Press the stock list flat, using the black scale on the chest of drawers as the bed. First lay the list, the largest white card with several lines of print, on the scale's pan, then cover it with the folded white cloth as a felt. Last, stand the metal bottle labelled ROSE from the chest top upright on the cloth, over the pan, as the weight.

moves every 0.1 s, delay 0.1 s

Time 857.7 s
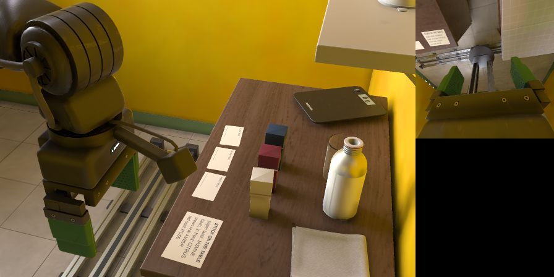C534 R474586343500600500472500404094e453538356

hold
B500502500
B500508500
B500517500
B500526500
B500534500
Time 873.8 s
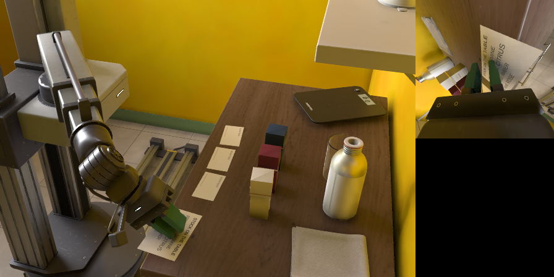C534 R486663413571570491431572508019e441629441

R492481502498502486500
R488477504497503484500
R486475505496504483500
R486474505496504483500
R486473504497504483500
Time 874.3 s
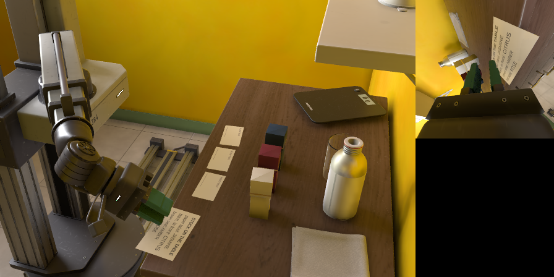C534 R480652415587548485453588507019e429629447

R486473505497504483500
R485472505496504483500
R485471505496504483500
R485471504496504483500
R486471505497504483500
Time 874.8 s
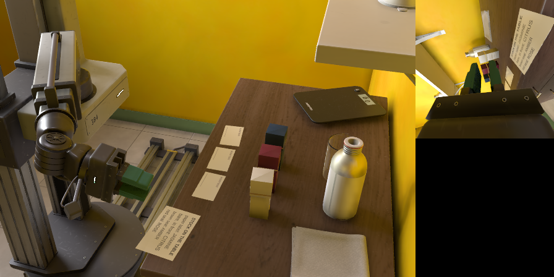C534 R472638418595519476481598503019e420629455

R489476504497503486500
R492482503498502490500
R496490501499502494500
R498495500
hold
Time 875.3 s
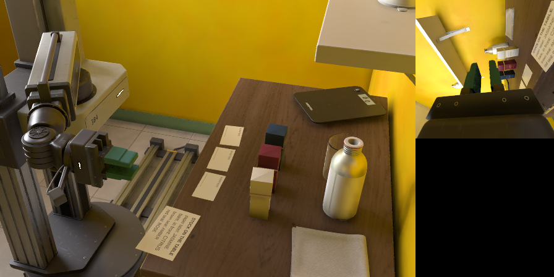C534 R468629420596501472500600500019e417629458

hold
hold
hold
R501500501
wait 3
R500501500
R500506500e500506499
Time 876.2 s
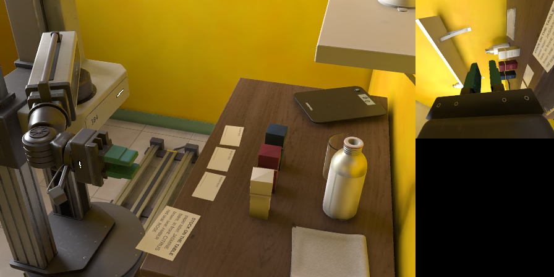C534 R468629420596500472500600500019e417629458

R500513500e500514499
R500521500e500519499
R500526500e500522499
R500529500e500523499
R500527500e500522499
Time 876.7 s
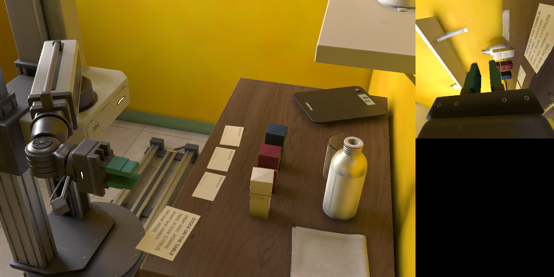C534 R468638420596501472499600500019e417639458

R500526500e500522499
R500526500e500522499
R500526500e500522499
R500525500e500522499
R500525500e500522499
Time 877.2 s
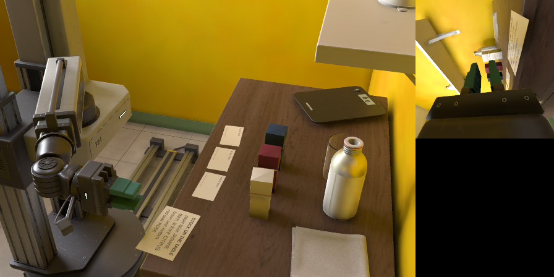C534 R468651420596502472498600501019e417651458

R500526500e500522499
R500525500e500522499
R500525500e500523499
R500522500e500522499
R500517500e500520499
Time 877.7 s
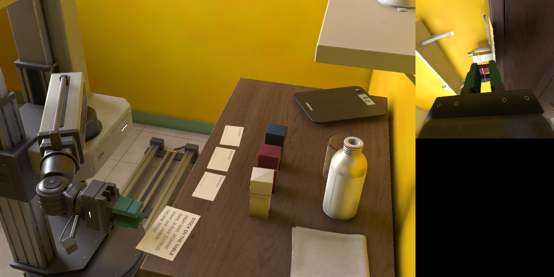C534 R468663420596502472499600501019e417664458

R500508500e500511499
hold
hold
hold
hold
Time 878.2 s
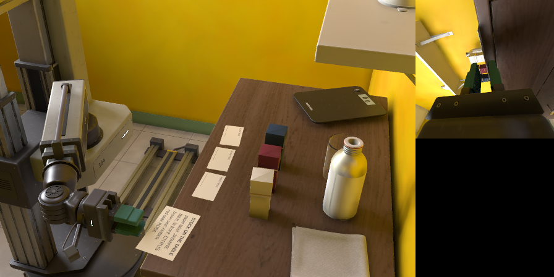C534 R468666420596500472500600500019e417666458

R505500499500501500500
R510500498500503500500
R515500498500505500500
R517500498500507500500
R516500498500506500500
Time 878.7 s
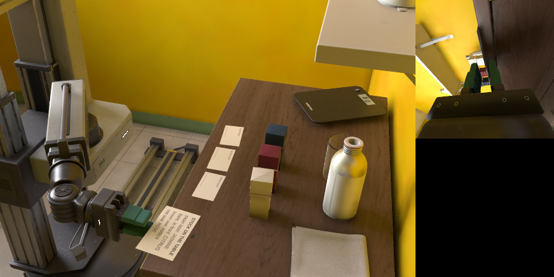C534 R474667419594500465500600500019e422666460

R512500499499505500500
R506500499
hold
R500500500
R500500501500500500480
hold
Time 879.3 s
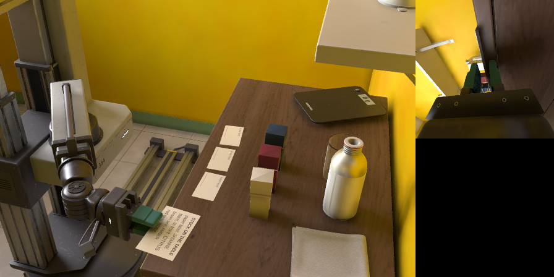C534 R477666418592500461500600499019e425666462

hold
hold
hold
hold
hold
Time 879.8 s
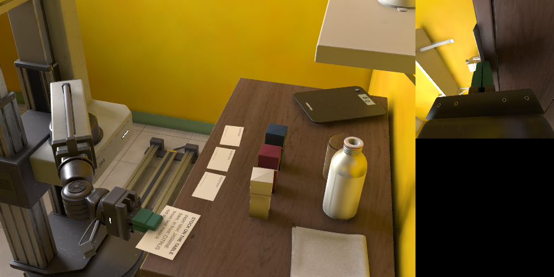C534 R477666418592500461500600499000e425666462

hold
R500499500
R500495500e500495499
R500489500e500489499
R500483500e500483499
R500479500e500480499
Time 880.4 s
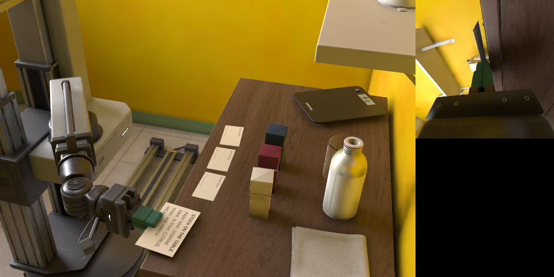C534 R477662418592500461500600499000e425662462

R500474500e500478499
R500470500e500477499
R500472500e500478499
R500474500e500478499
R500475500e500478499
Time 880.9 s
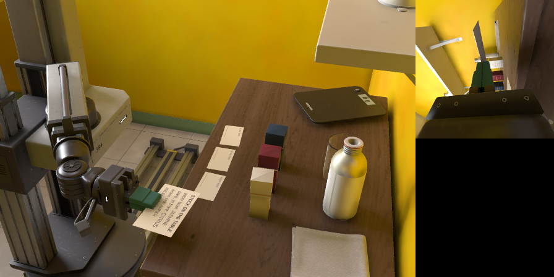C534 R477649418592498461501600499000e425650462

R500473500e500478499
R500474500e500478499
R500475500e500478499
R500476500e500478499
R500474500e500478499
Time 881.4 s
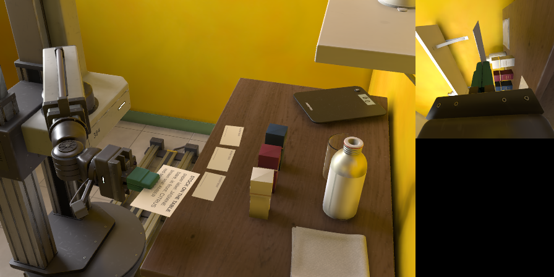C534 R477637418592498461501600499000e425637462

R500474500e500478499
R501474500e500477499
R501474500e500478499
R500475500e500478499
R500475500e500478499
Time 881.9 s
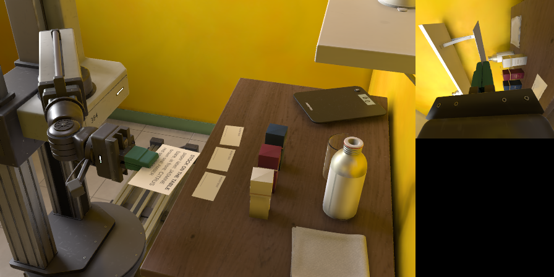C534 R477624418592498461501600499000e425625462

R500477500e500477499
R500481500e500478499
R500487500501500501500e500485499
R500494500
hold
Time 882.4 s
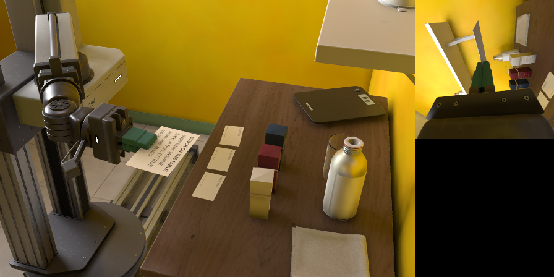C534 R477616418592500461500600500000e425616462

hold
hold
R503504507501496503500
R506508515501492505500
R510512524501489508500
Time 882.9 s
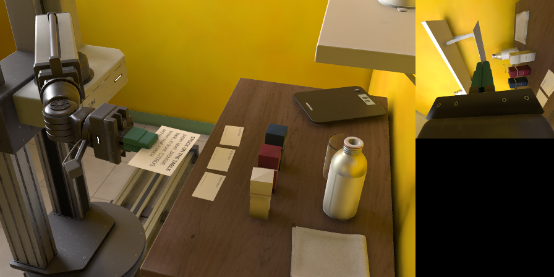C534 R478618422594503466497600500000e425616462

R513516529502486510500
R515518532502484511500
R517518533502484511500
R519517534502484510500
R520516536502483510500
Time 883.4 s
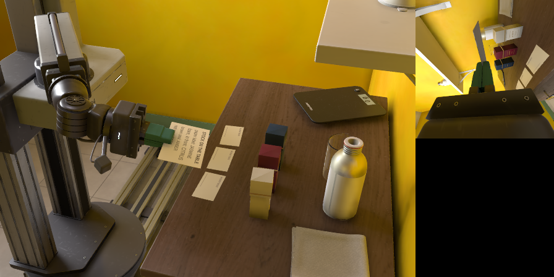C534 R487626438598521492479598500000e430616466

R521514539501482509500
R523511541501481507500
R524507542501481505500
R526504543500481503500
R528501544500480501500
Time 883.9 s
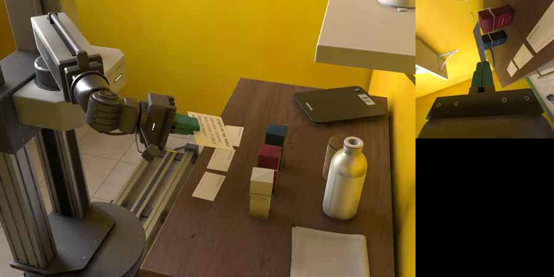C534 R499631460592531524470595492000e441616470

R530500542500480500500
R532500539500481500500
R534500536500481500500
R538499536500480500500
R540499535500480500500
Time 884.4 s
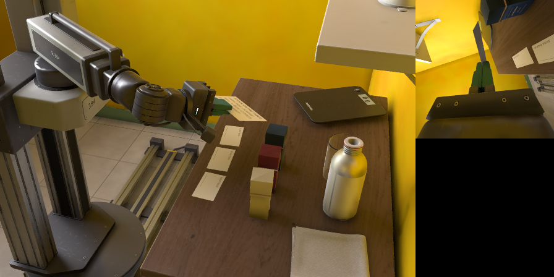C534 R517631481578531554474595482000e461616473

R541499534500481500500
R541499532500482500500
R543499531500482500500
R543500530500482500500
R543504529497483501500
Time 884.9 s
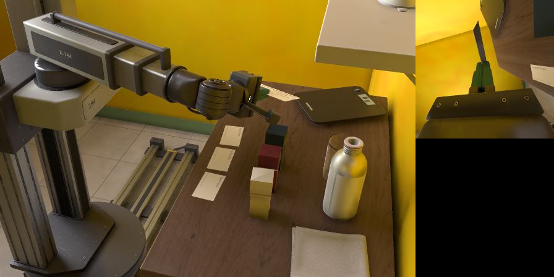C534 R539632499556532577482595474000e491616476

R543509528494484502500
R543512528492484503500
R542514528491485503500
R541517527489486503500
R540519526488487503500
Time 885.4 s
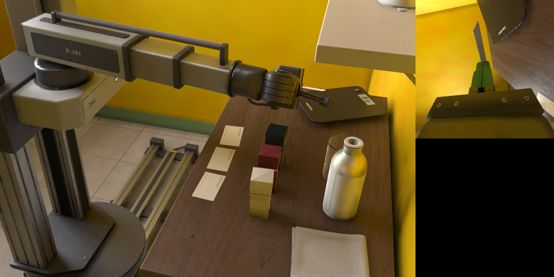C534 R561638514531546583487589456000e523616484

R541520526487487503500
R541519526487487504500
R540518526488487504500
R539517525488488503500
R533514521490490502500
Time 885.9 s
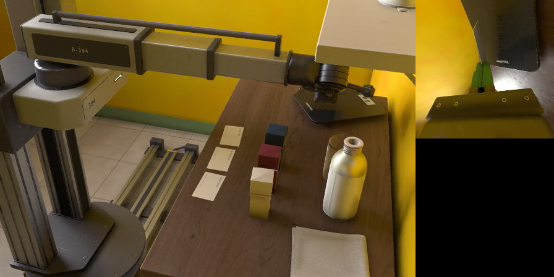C534 R582648528508565575495576435000e554616498

R525510516492492502500
R514506509
hold
R499500500500500500500
hold
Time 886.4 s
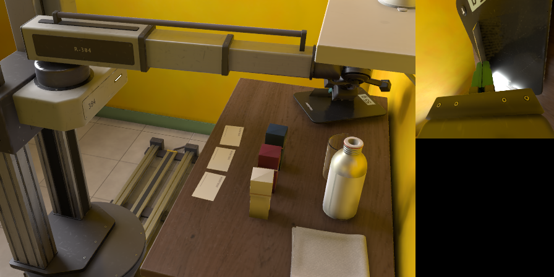C534 R589651533501571571499571429000e564616504

R500500500500500500518
hold
hold
hold
hold
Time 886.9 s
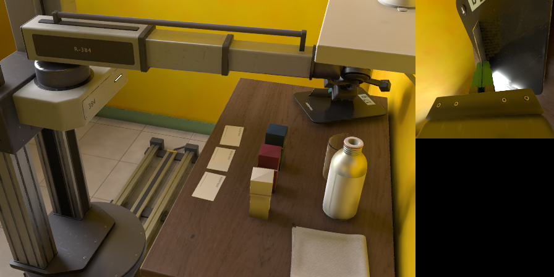C534 R589651533501571571499571429003e564616504

hold
hold
hold
R500500500499500500500
R500504498496500500500
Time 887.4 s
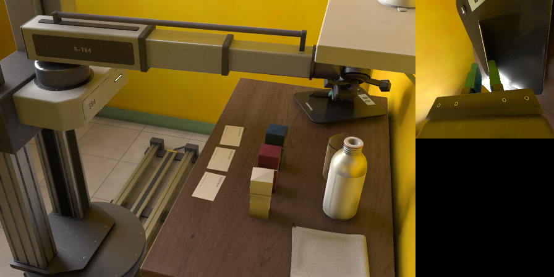C534 R589651533501571570499570429018e564616504

R500508495493500500500
R500512493490500500500
R500515491487500500500
R500515490485500500500
R500514490485500500500
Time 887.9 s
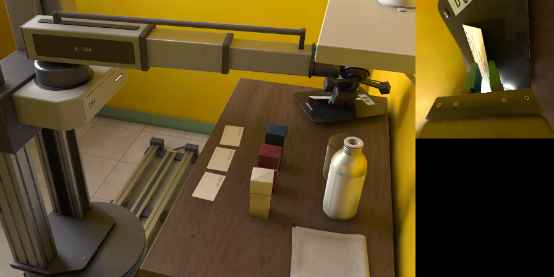C534 R589657529501583555499555417018e564616507

R499509488489500500500
R499505486494500501500
R500502487
R500501490
R500500494
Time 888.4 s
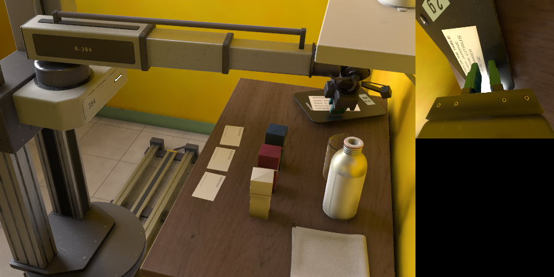C534 R589659523500589546498546411018e564616505

R500500498
hold
hold
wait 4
R500498500
R500493500e499493500
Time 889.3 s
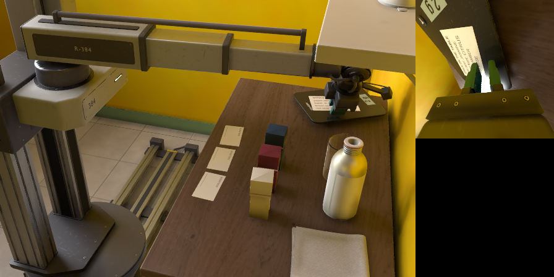C534 R589659522500589546498546411018e564616505

R500486500e499486500
R499479500e499481499
R500472500e499478498
R500471500e500477498
R500472500e500478499
